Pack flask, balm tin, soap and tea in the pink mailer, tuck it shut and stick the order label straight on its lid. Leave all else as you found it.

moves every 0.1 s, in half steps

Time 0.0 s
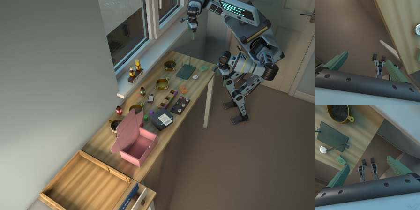C548 R553825732500600501477499597110e583787801 L599851618500600500477500597110e670810592

hold
R500496500 L500496500
R500484500e492508498 L500484500e494508498
R502468500e488504498 L500470500e492506496
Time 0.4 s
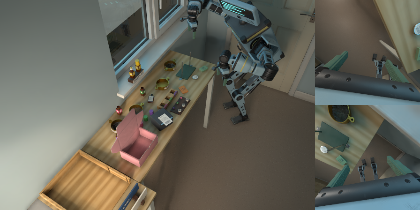C548 R553822732500600501477499597110e582788801 L600848618500600500477500597110e670810592

R500456500500500502500e490490496 L500458500500500502500e494494498
R500448500e496480494 L500448500e494482500
R502444500e498474490 L502442500e492478502
R502446500e502468492 L500446500e492472504
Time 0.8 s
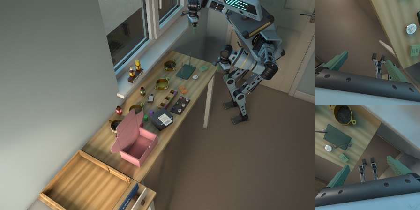C548 R554810732499600501478499597110e581784799 L600836618499600500477500597110e668807592

R500448500e504464494 L500450500e494468504
R500450500e504464494 L500452500e496466504
R500450500e506462496 L500452500e496466504
R500454500e508460496 L500452500e498464506
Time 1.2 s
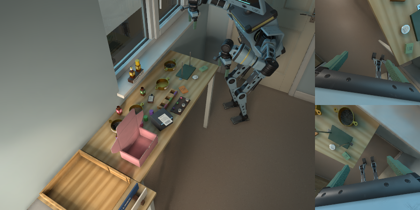C548 R554799733499600501477499597110e582775798 L600826618499600500477500597110e667800593

R500454500500500502500e508460496 L500454500e498464506
R500456500e510460496 L500456502e500464506
R500462500500500500500e510464494 L500462500e500468508
R498474500500500498500e512470494 L500472500e502472508
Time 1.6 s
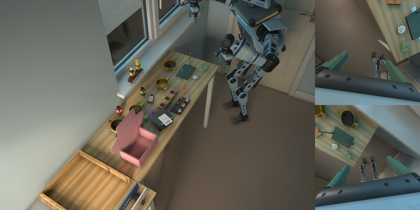C548 R554790733498600501477499597110e584767796 L600817618499600500477500597110e667792594

R496486500500500498500e510478496 L498484500e502480508
R496502498500500498500e502496496 L498500500500500498500e498500506
R498508498
R500502500 L500502500
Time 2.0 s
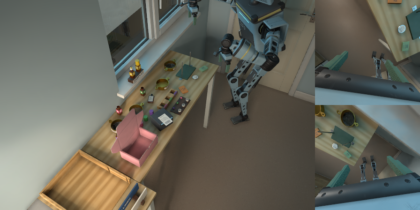C548 R553791732500600501477499597110e585765795 L599817618501600500477500597110e666791595

hold
R502494500500500500500
hold
B500501499
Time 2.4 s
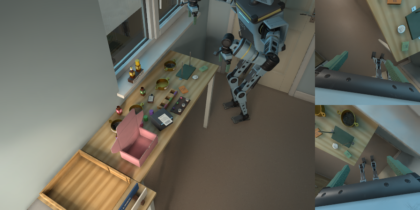C548 R553790732500600501477499597110e585765795 L600816618500600500477500597110e667791595

B500504499
R500498500 B500507498
B501511496
B501514495
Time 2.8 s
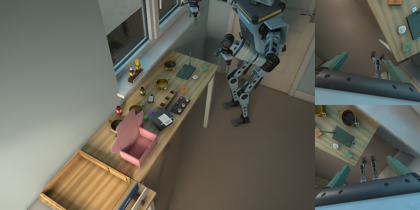C548 R554790730500600501478499598110e586765793 L599816616500600500478500598110e666791593

L498500498 B501516494
B501518493
B501521492
B501524492
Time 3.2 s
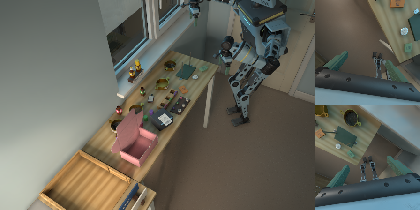C548 R555790725500600501480499598110e589765788 L598816610500600500480500598110e664791586

B501526491
B501528490
B501530489
B502533488
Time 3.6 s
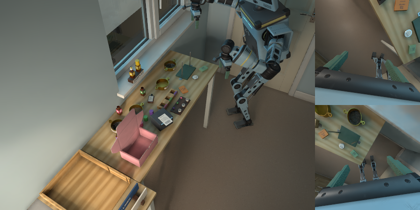C548 R557790717500600501483499599110e592765779 L596816600500600500483500599110e662791575

B502534488
B502536487
B502537487
B502538486
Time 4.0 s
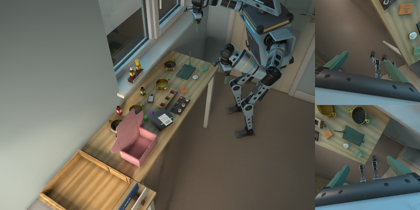C548 R559790707500600501487499599110e596765768 L593816588500600500487500599110e658791561

B502538486
B502539486
R500500500 B502540486
B502540485
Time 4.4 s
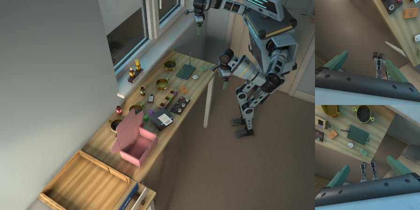C548 R560790695500600501491499600110e601765755 L590816576500600500491500600110e654791546

B502540485
B502540486
B503540486
B503539486
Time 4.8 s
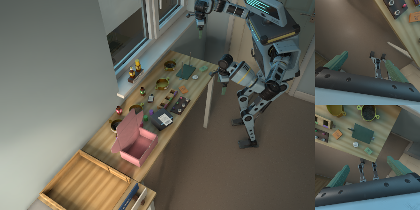C548 R561790684500600501496499600110e604765742 L586816563500600500496500600110e648791530

B502538486
B502536487
B502535487
B501534488
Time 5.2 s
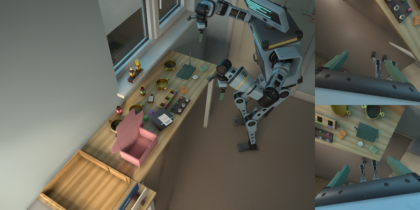C548 R562790674500600501500499600110e607765729 L581816552500600500500500600110e642791517

B501532488
B502530489
B502528490
B501526491
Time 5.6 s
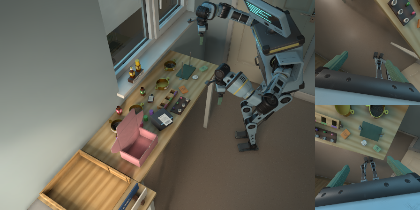C548 R562790665500600501503499600110e609765719 L578816543500600500503500600110e637791505

B501524492
B501521492
B501518493
B501515494
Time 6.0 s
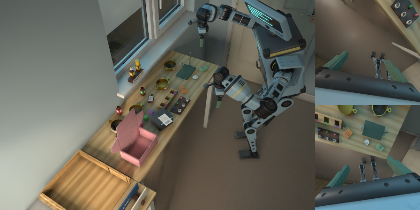C548 R562790659500600501505499600110e610765712 L575816537500600500505500600110e633791497

B501513496
B500510497
B500507498
B500504498
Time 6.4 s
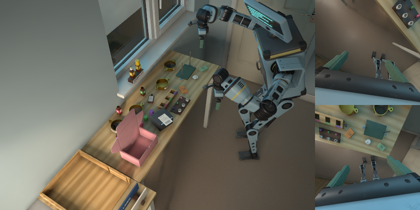C548 R562790657500600501506499600110e611765708 L574816534500600500506500600110e632791493

hold
B501502500
B503504500
B504506500
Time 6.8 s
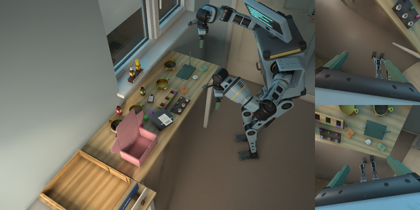C548 R561790656500600501506499600110e610765707 L573816534500600500506500600110e631791492

B506509500
B508512500
B509514500
B510516500
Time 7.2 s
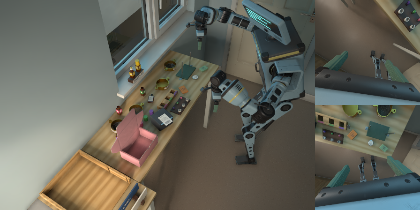C548 R557790651500600501506499600110e607765703 L569816529500600500506500600110e627791488

B512518500
B513520500
B515522500
B516524500
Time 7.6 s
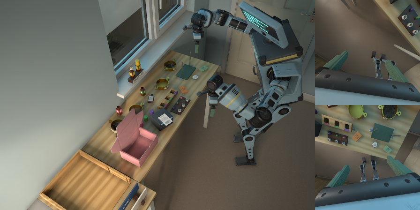C548 R551790643500600501506499600110e601765695 L563816520500600500506500600110e621791480

B517525500
B518527500
B520529500
B521531500
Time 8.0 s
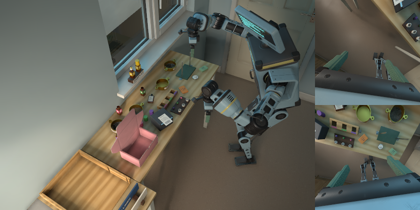C548 R542790631500600501506499600110e592765684 L554816509500600500506500600110e613791469

B522533500
B522534500
B523535500
B524536500
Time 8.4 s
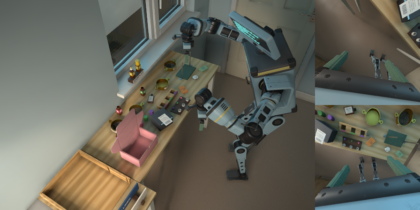C548 R532790617500600501506499600110e582765670 L543816494500600500506500600110e602791455

B525538500
B526539500
B526539500
B526539500
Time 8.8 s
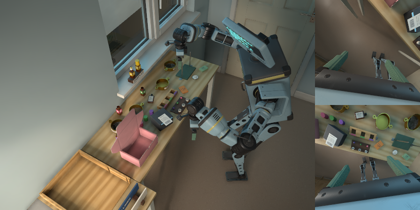C548 R519790601500600501506499600110e570765654 L531816478500600500506500600110e590791439

B527540499
B527541499
B527541500
B527541500
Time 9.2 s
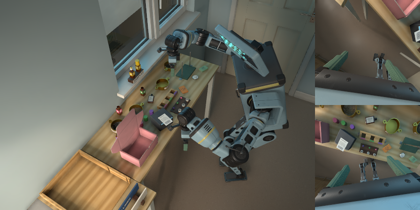C548 R507790584500600501506499600110e557765638 L518816462500600500506500600110e578791423

B527541500
B527541500
B527540500
B527540500
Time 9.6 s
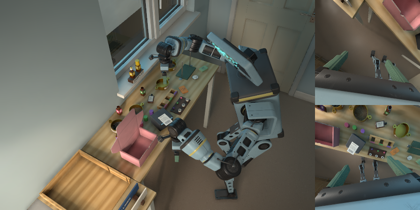C548 R494790568500600501506499600110e545765621 L506816445500600500506500600110e565791406

B526539500
B526538500
B525538500
B524537500
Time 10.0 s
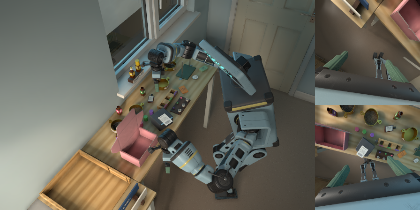C548 R482790552500600501506499600110e532765605 L494816429500600500506500600110e553791390

B524536500
B523534500
B522533500
B521531500
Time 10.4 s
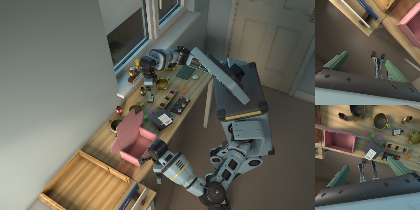C548 R471790538500600501506499600110e521765590 L483816415500600500506500600110e542791376

B520530500
B519528500
B517526500
B516525500
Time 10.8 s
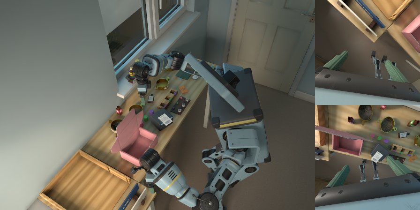C548 R462790526500600501506499600110e513765579 L474816404500600500506500600110e533791364

B515523500
B514521499
B512518500
B511516500
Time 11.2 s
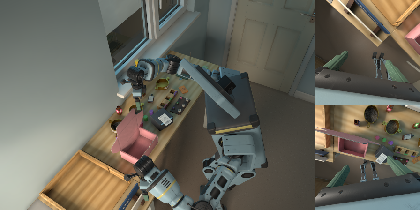C548 R456790518500600501506499600110e506765570 L468816396500600500506500600110e526791355

B510514500
B508512500
B506510500
B505507500
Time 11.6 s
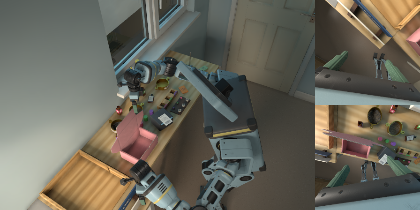C548 R453790513500600501506499600110e502765565 L464816391500600500506500600110e522791350

B503505500
hold
hold
hold
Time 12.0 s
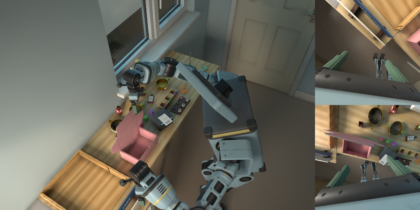C548 R452790513500600501506499600110e501765564 L464816390500600500506500600110e521791349

hold
hold
R500502500498502498460
R500510504488512494460e502506516
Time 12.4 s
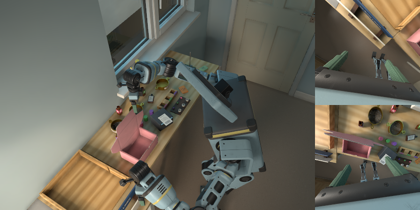C548 R452790513501600499508501600093e501765564 L464816390500600500506500600110e521791349

R498518508476526488466e504516530
R496526512464538482500
R494528512456546478500
R494528514456550476500
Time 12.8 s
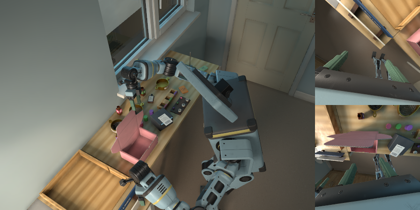C548 R451796515510595471538524589066e502772573 L464816390500600500506500600110e522791349

R494518516458550474500
R494512516458550472500
R492508518460550470500
R490504520460550468500
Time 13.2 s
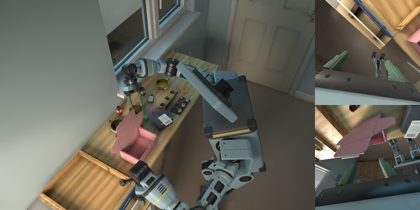C548 R450799519511579440573535559066e506783584 L464816390500600500506500600110e522791349

R490500520462550468500
R490496522462550466500
R488492524462548464500
R486490526462548462500
